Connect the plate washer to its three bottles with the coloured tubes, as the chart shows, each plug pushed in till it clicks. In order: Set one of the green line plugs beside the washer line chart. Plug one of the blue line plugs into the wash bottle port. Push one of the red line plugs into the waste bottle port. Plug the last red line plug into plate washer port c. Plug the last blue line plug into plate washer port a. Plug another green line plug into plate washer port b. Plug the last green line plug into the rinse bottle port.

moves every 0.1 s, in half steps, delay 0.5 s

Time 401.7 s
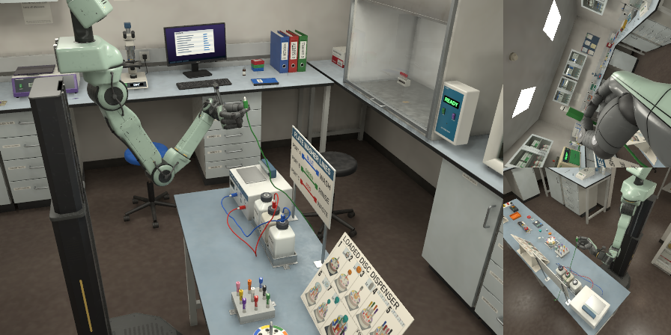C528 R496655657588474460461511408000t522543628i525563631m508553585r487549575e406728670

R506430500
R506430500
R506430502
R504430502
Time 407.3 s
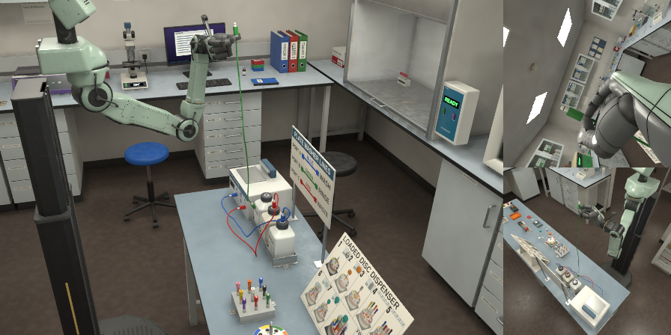C528 R487590656588473460462511408000t522544629i525563631m509554576r487552568e427689692

hold
hold
hold
hold
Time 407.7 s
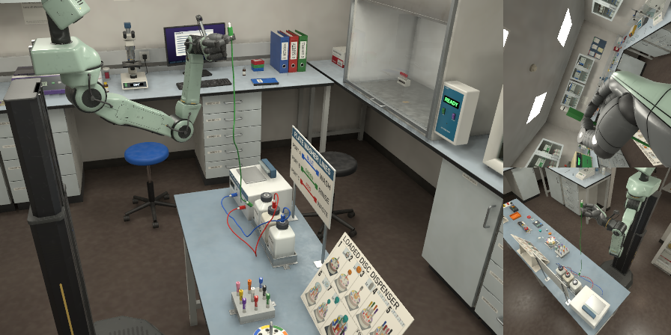C528 R484591655588474461462510408000t522544629i525563631m509554576r487552568e424689691

hold
hold
hold
hold
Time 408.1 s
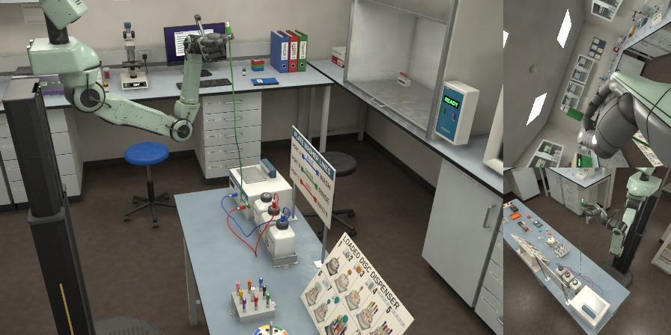C528 R481590654588473460462511408000t522544629i525563631m509554576r487552568e424689691

hold
hold
hold
hold
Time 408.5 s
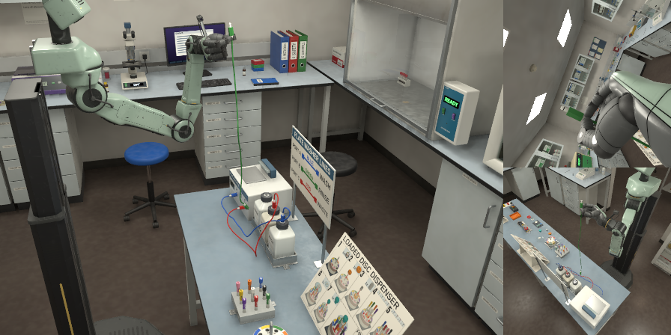C528 R483591655588474460462511408000t522544629i525563631m509554576r487552568e424689691

hold
hold
hold
hold
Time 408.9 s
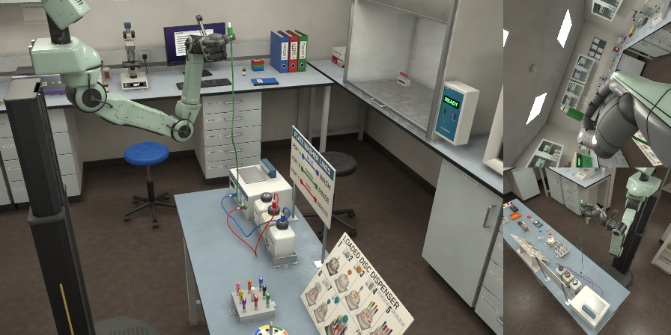C528 R482590655588473460462511408000t522544629i525563631m509554576r487552568e424689691

hold
hold
hold
hold
